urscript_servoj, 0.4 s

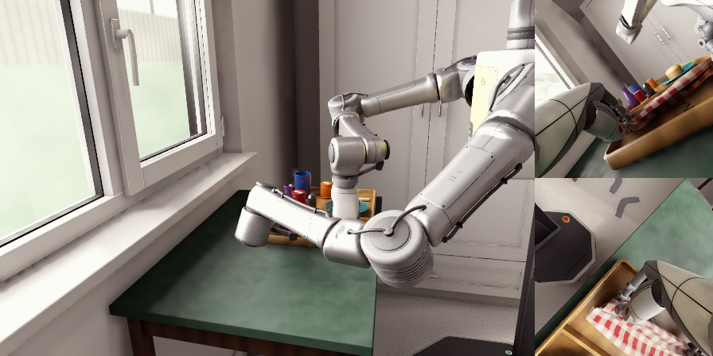R joints 77 18 -87 113 72 -85 15, 433 56 787, 8 -64 -76, -6 76 -65, 0, tips 17 40 133, 25 53 135, 5 49 135, -11 47 60. L joints 37 40 -37 86 122 -51 -74, 637 77 791, 9 -64 -77, -7 76 -64, 0, tips 18 -47 132, 26 -60 136, 7 -55 135, -11 -47 60. Torso joints 659. Base. Camera 358 1071 1242, 27 -92 -29, -96 -27 -5
servoj([1.3358, 0.3090, -1.5156, 1.9682, 1.2575, -1.4886, 0.2699]) # right
rq_move(255) # right
set_thumb([0.017, 0.040, 0.133]) # right
set_index([0.025, 0.053, 0.135]) # right
set_middle([0.005, 0.049, 0.135]) # right
set_ring([-0.011, 0.047, 0.060]) # right
servoj([0.6513, 0.6990, -0.6375, 1.5039, 2.1359, -0.8973, -1.2930]) # left
rq_move(255) # left
set_thumb([0.018, -0.047, 0.132]) # left
set_index([0.026, -0.060, 0.136]) # left
set_middle([0.007, -0.055, 0.135]) # left
set_ring([-0.011, -0.047, 0.060]) # left
set_torso([0.659])
set_base([0.000, 0.000, 0.0000])

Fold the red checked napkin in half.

servoj([1.3417, 0.2670, -1.4791, 1.9033, 1.3056, -1.5011, 0.3319]) # right
set_thumb([0.018, 0.055, 0.127]) # right
set_index([0.022, 0.042, 0.131]) # right
set_middle([0.005, 0.042, 0.130]) # right
servoj([0.7057, 0.6525, -0.6230, 1.3735, 2.1863, -1.0671, -1.3464]) # left
set_thumb([0.019, -0.061, 0.127]) # left
set_index([0.023, -0.048, 0.132]) # left
set_middle([0.006, -0.046, 0.130]) # left
set_base([0.000, 0.000, -0.0004])
